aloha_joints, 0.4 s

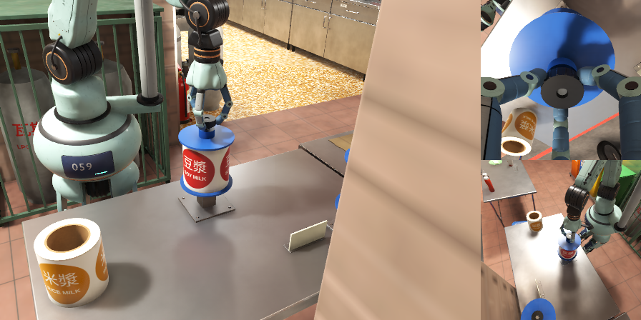R joints -45 13 105 -6 58 20, 312 314 259, -1 -1 -100, 88 48 -1, 37, tips 0 -25 146, 24 14 146, -24 13 146. Torso joints 279. Camera 1162 130 659, -82 27 -51, 29 96 4
[-0.793, 0.225, 1.832, -0.111, 1.008, 0.349, 0.26, 0.000, -0.025, 0.146, 0.024, 0.014, 0.146, -0.024, 0.013, 0.146, 0.279]

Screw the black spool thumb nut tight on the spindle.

[-0.793, 0.225, 1.829, -0.112, 1.014, 1.250, 0.16, 0.000, -0.009, 0.139, 0.003, 0.003, 0.136, -0.003, 0.002, 0.136, 0.279]
